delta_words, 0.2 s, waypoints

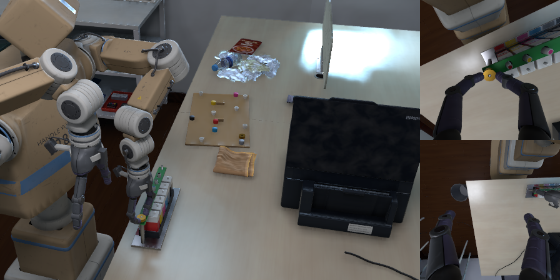R -232 709 851, 0 100 0, 24 0 97, 126, tips 0 -74 146, 0 74 147. L -171 981 1110, 0 100 0, 50 0 86, 20, tips 0 18 145, 0 -18 146. Base. Camera 1094, 1 55 84, 100 -2 0

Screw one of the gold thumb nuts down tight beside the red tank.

R away 1 tipaway 0t500500500i500500500 L left 1 up 1 away 1 cw 30 close 15t500490496i500517494 B500499500
